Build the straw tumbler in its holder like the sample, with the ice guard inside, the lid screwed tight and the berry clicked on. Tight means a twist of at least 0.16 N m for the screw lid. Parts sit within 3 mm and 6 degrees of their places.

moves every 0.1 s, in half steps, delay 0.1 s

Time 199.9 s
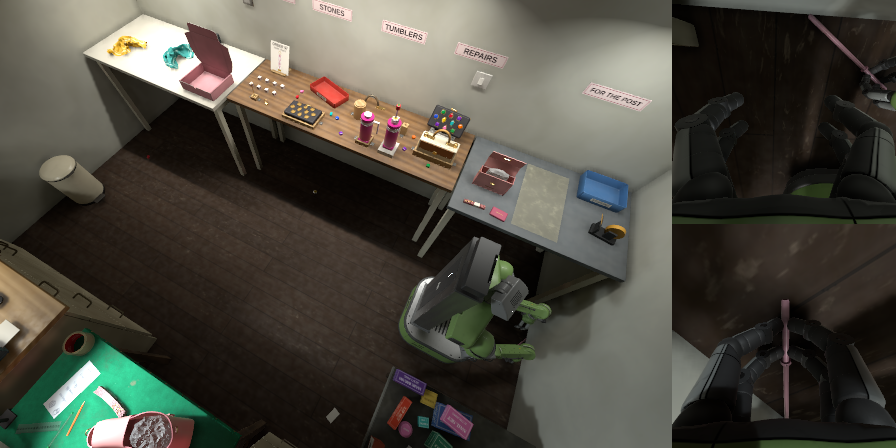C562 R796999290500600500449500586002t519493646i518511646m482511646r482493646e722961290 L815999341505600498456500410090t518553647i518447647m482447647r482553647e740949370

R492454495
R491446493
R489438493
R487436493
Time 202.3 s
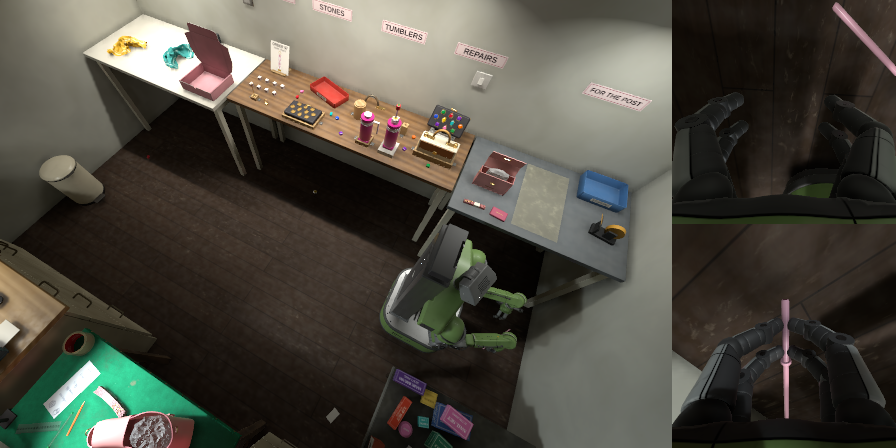C562 R758999305500600500449500586002t519493646i518511646m482511646r482493646e684960305 L780999359505600498457500410090t518553647i518447647m482447647r482553647e708949386

B436498500
B433499500
B431498501
B429498501
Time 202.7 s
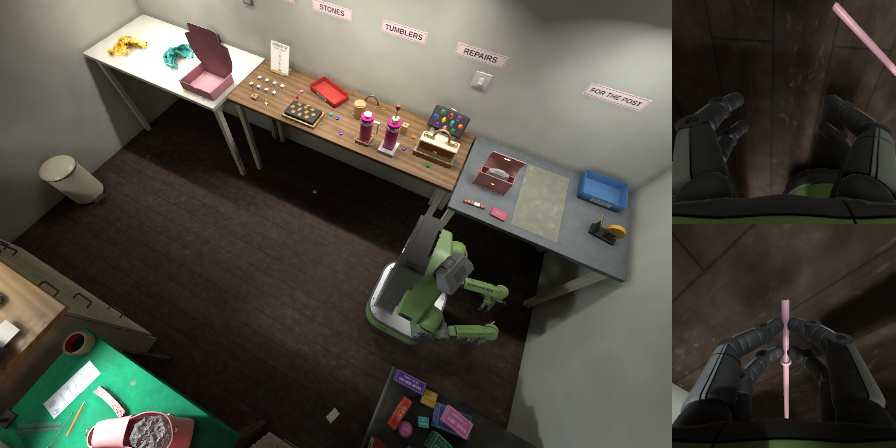C562 R733999317500600500449500586002t519493646i518511646m482511646r482493646e660960316 L756999371505600498457500410090t518553647i518447647m482447647r482553647e684949398

B427498501
B425498501
B424498500
B424498500
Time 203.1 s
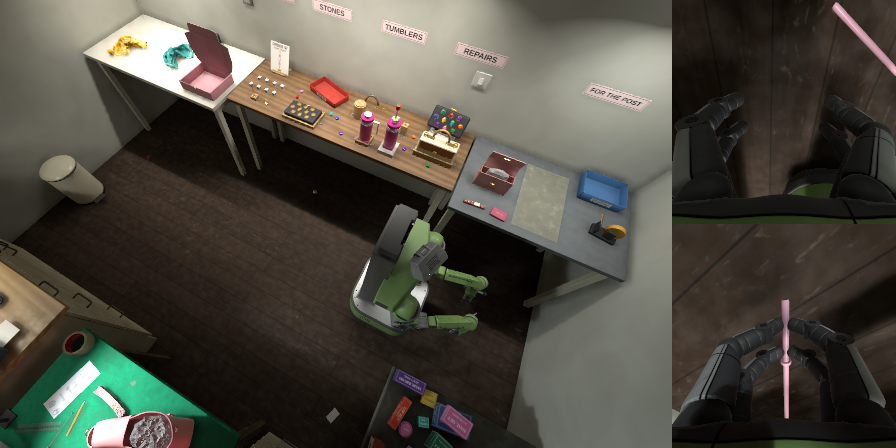C562 R702999333500600500448500586002t519493646i518511646m482511646r482493646e625960334 L724999387505600498457500410090t518553647i518447647m482447647r482553647e649949415

B424498500
B424498501
B424498501
B426498501
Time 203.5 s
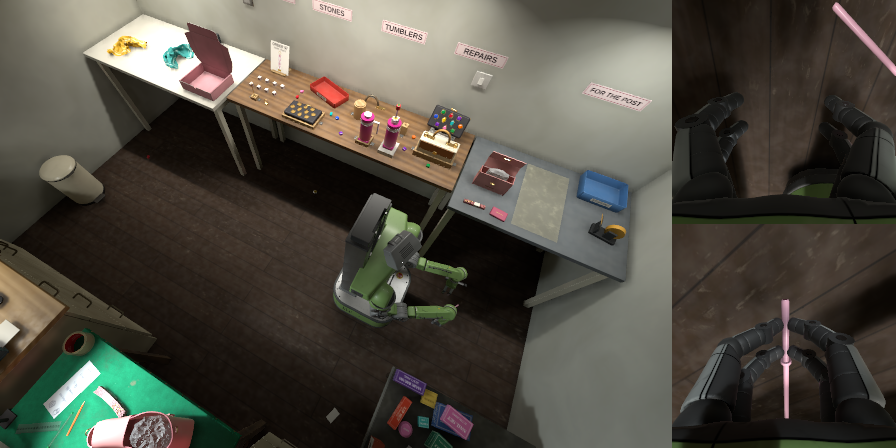C562 R673999347500600500448500586002t519493646i518511646m482511646r482493646e596960348 L695999401505600498457500410090t518553647i518447647m482447647r482553647e620949429

B427498500
B429498500
B431498501
B434498501
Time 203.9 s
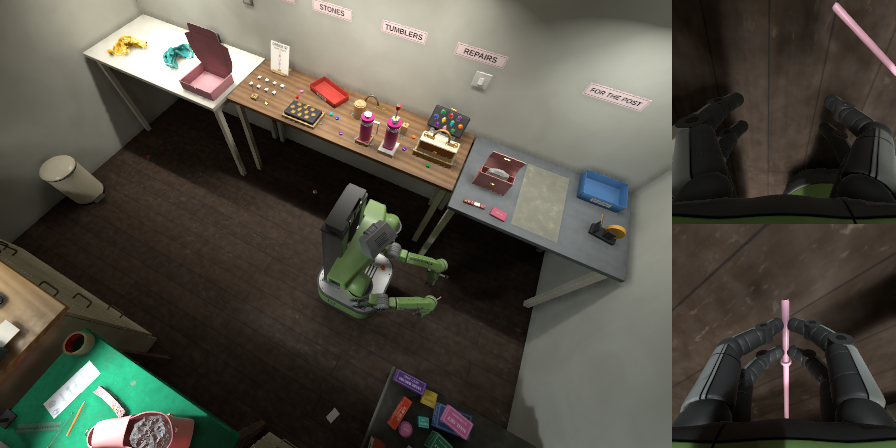C562 R649999359500600500448500586002t519493646i518511646m482511646r482493646e575960358 L671999413505600498457500410090t518553647i518447647m482447647r482553647e599949439

B437498500
B440499500
Rr500523487 B444499501
B448499501
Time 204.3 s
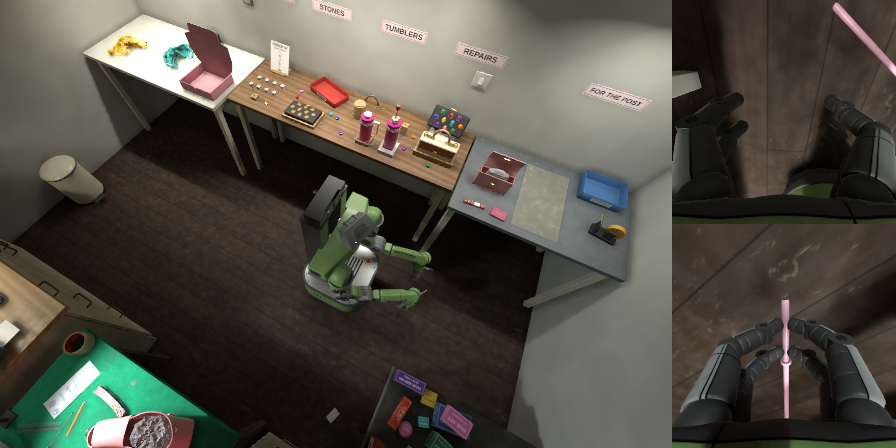C562 R625999371500600500448500585002t519493646i518511646m482511646r482493646e551960370 L647999425505600498457500410090t518553647i518447647m482447647r482553647e575949451

B453498500
B457498500
B462499500
B467500500
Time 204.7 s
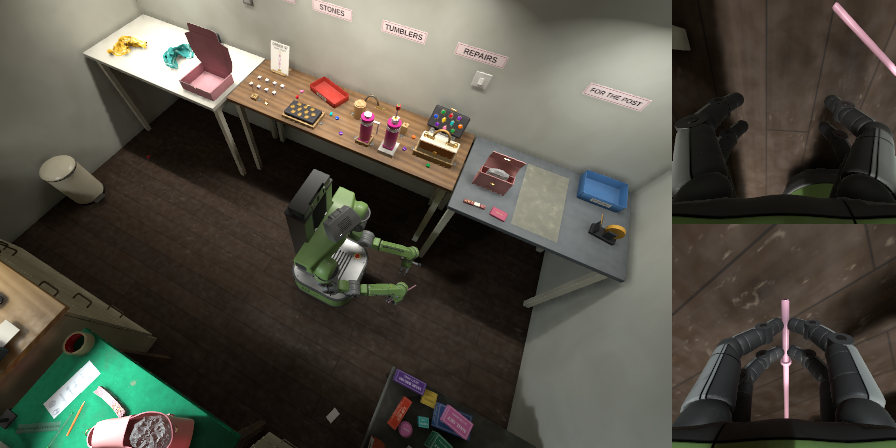C562 R607999379500600500448500585002t519493646i518511646m482511646r482493646e532960379 L629999433505600498457500410090t518553647i518447647m482447647r482553647e556949460

B472500500
B477499500
B482499500
B488499500
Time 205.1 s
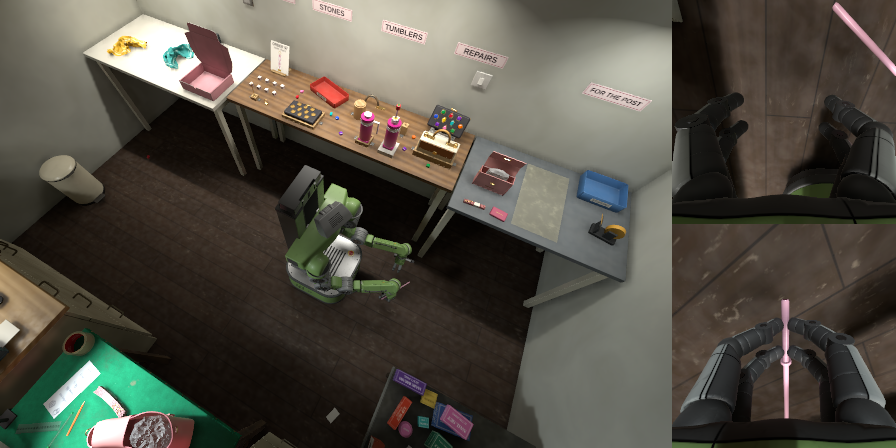C562 R597999384500600500448500585002t519493646i518511646m482511646r482493646e521960384 L619999438505600498457500410090t518553647i518447647m482447647r482553647e545949466

B494500501
B498501502
B498502507
B495503514
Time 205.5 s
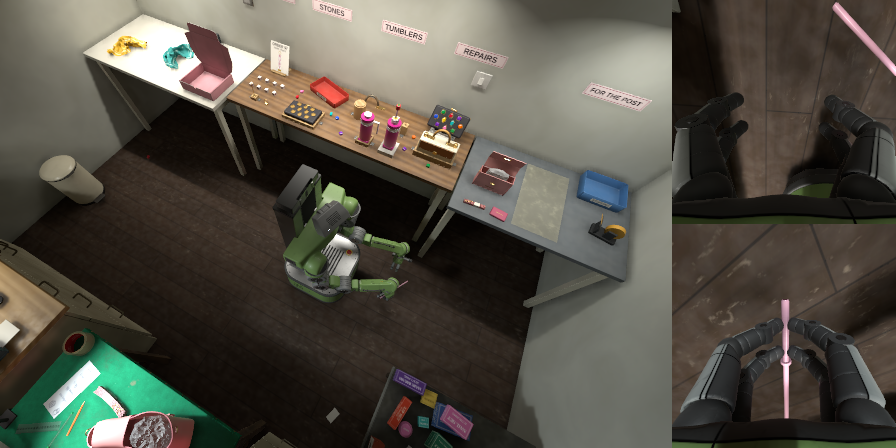C562 R595999386500600500448500585002t519493646i518511646m482511646r482493646e518960386 L617999440505600498458500409090t518553647i518447647m482447647r482553647e542949467

B492505522
B490507530
B488508538
B485509545
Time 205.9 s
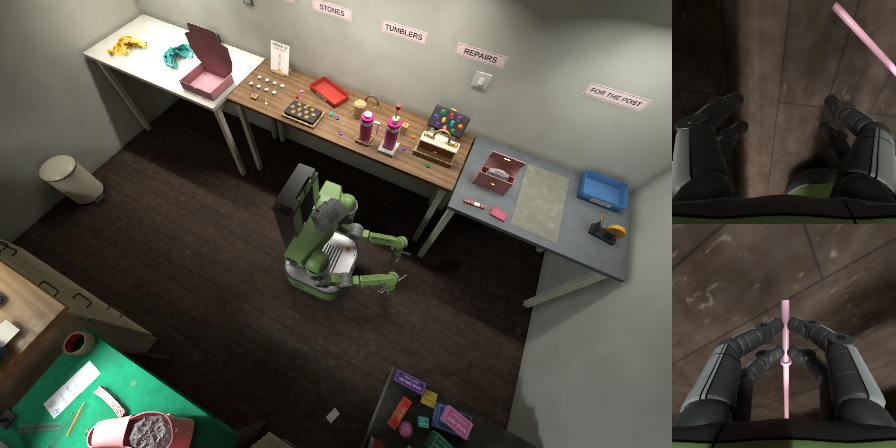C562 R597999398500600500442500581002t519493646i518511646m482511646r482493646e520960391 L615999453505600498464500407090t518553647i518447647m482447647r482553647e538949474

B483511550
B481512557
B479513563
B477514568
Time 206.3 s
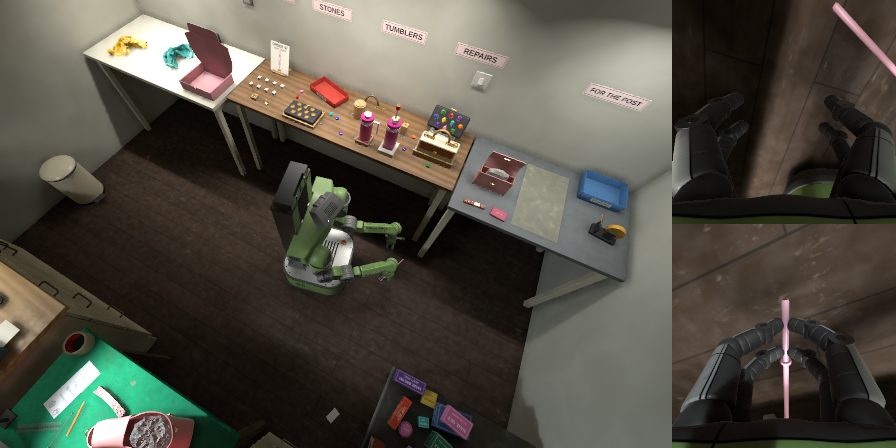C562 R597999423500600500430500571002t519493646i518511646m482511646r482493646e522960404 L606999481505600499479500402090t518553647i518447647m482447647r482553647e528949488

B476516572
B475516576
B474516580
B472517583
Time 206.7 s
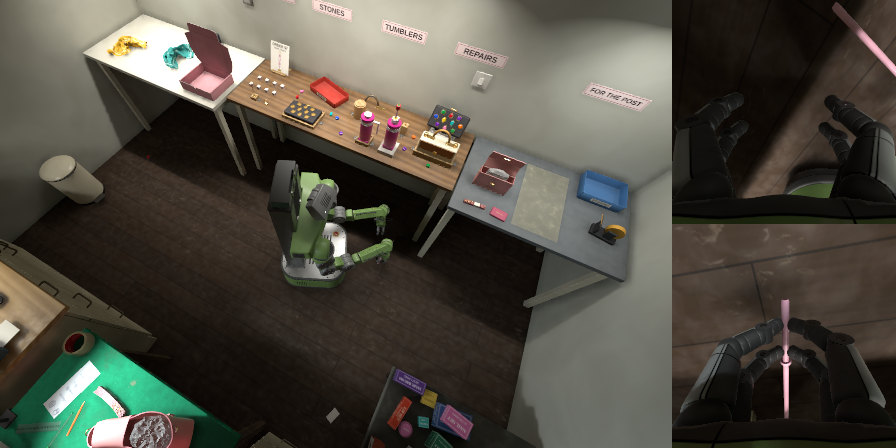C562 R591999459500600500416500554002t519493646i518511646m482511646r482493646e522960423 L588999517505600500501500400090t518553647i518447647m482447647r482553647e510949507

B471517584
B471518585
B471517586
B471517586
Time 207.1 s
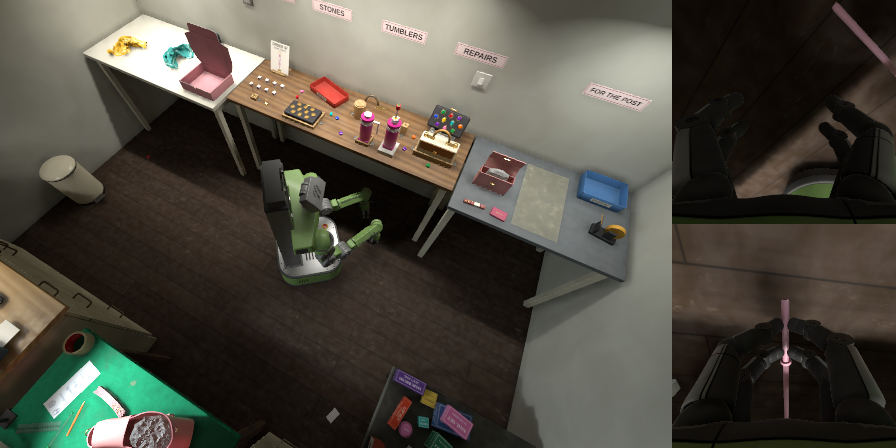C562 R575999496500600500405500532002t519493646i518511646m482511646r482493646e517960444 L557999552505600502526500403090t518553647i518447647m482447647r482553647e485949523

B472517585
B473517583
B473517581
B474516577
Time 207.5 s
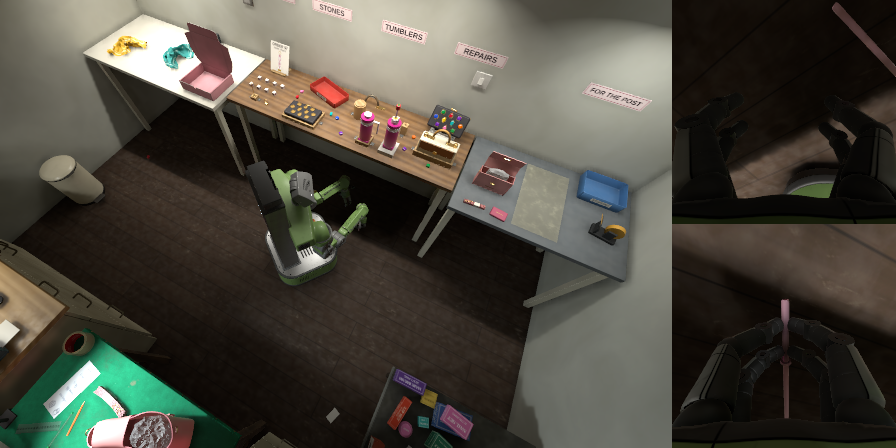C562 R550999529500600500400500507002t519493646i518511646m482511646r482493646e507960464 L519999578505600503549500413090t518553647i518447647m482447647r482553647e456949532

B475515574
B477514569
B478514565
B480513559
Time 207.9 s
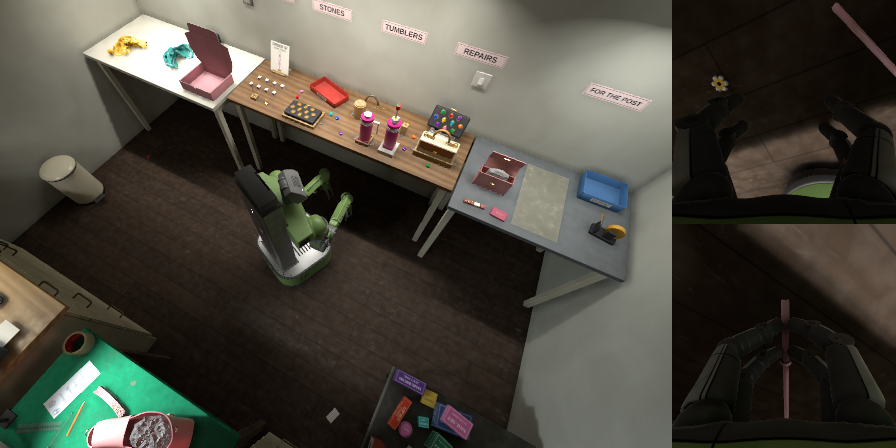C562 R523999551500600500401500486002t519493646i518511646m482511646r482493646e494960479 L482999592504600504566500425090t518553647i518447647m482447647r482553647e429949534

B483511553
Rm500475486r500522488 B485510547
B487509540
B489507533
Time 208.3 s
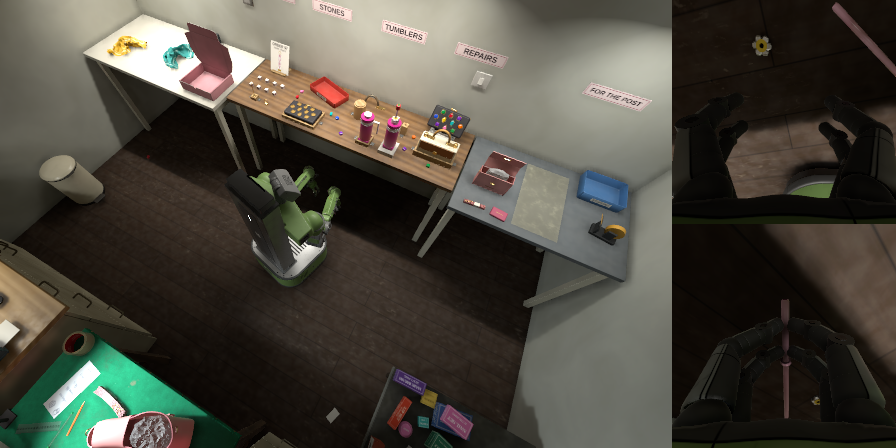C562 R500999563500600500404500471002t519493646i518511646m482511646r482493646e482960488 L454999598503600504577500436090t518553647i518447647m482447647r482553647e410949532

B492505525
B495504517
B497503509
hold
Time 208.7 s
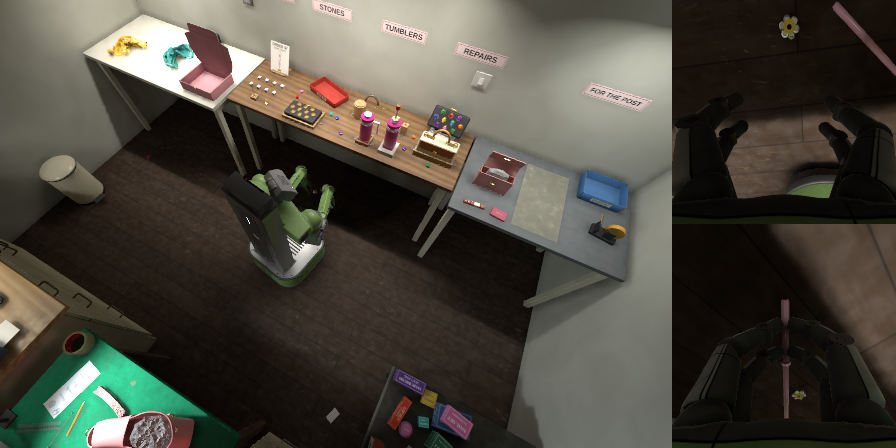C562 R490999567500600500406500465002t519493646i518511646m482511646r482493646e476960492 L442999599503600505581500441090t518553647i518447647m482447647r482553647e401949530

hold
hold
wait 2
Lt500503501i500497501m500497501r500503501
Lt500510501i500491501m500490501r500510501
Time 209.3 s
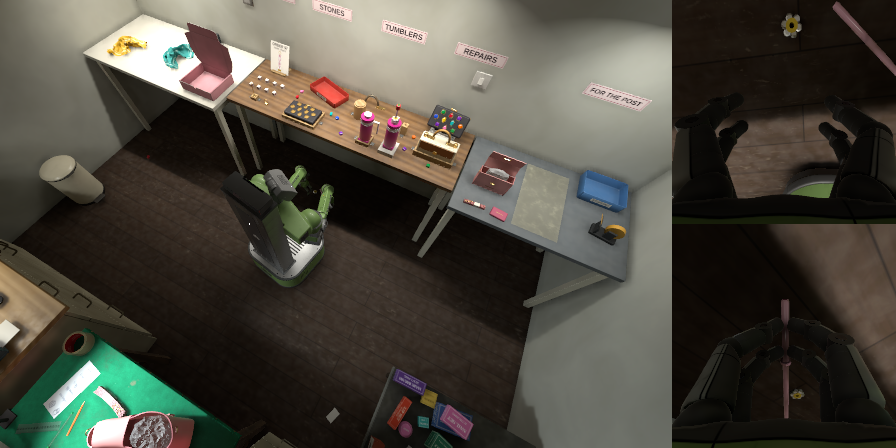C562 R490999567500600500407500464002t519493646i518511646m482511646r482493646e476960492 L441999599503600505581500442091t518553647i518446647m482446647r482554647e400949530

Lt500516501i500484501m500484501r500516501
Lt500515500i500483499m500483499r500517499
hold
Lt500506499
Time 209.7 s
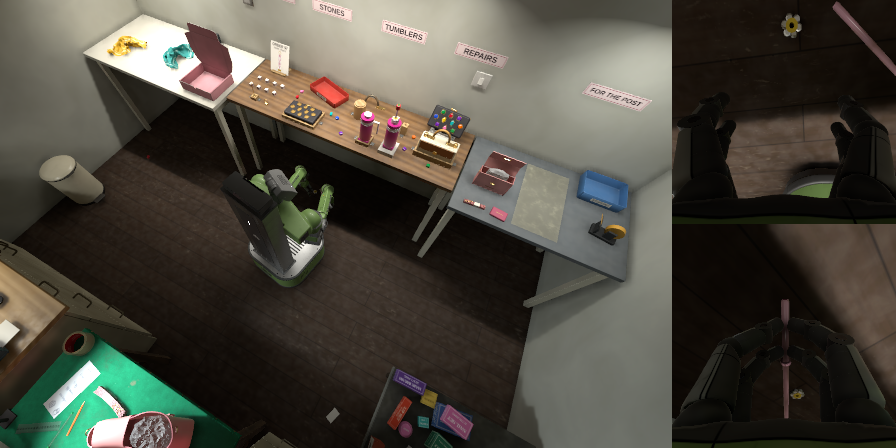C562 R490999567500600500407500464002t519493646i518511646m482511646r482493646e476960492 L441999599503600505581500442126t518571647i518428647m482428647r482572647e400949530

Lt500503499
hold
Lt500497500i500503500m500502500r500498500
R506492499502496498500 Lt500491500i500508500m500508500r500492500
